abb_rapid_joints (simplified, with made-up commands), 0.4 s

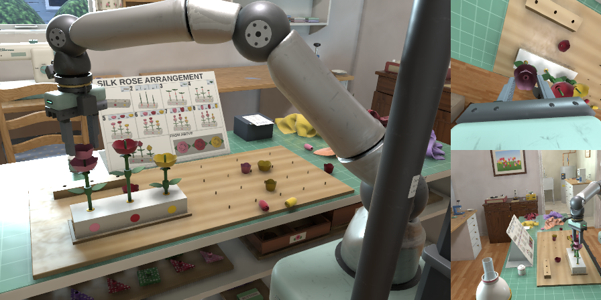R joints -51 39 3 61 -1 80 26, 424 497 219, 0 0 -100, 46 -89 0, 46. Torso joints 442. Camera -359 564 526, 82 -43 -39, -45 -89 3
MoveAbsJ [-50.8,38.6,2.6,61.1,-1.5,80.3,26.0], v10, fine, tool0;
g_MoveTo 46.0;
Set_torso [441.9];

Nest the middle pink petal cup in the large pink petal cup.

MoveAbsJ [-50.8,38.7,2.7,62.0,-1.5,79.3,26.0], v20, fine, tool0;
g_MoveTo 44.6;
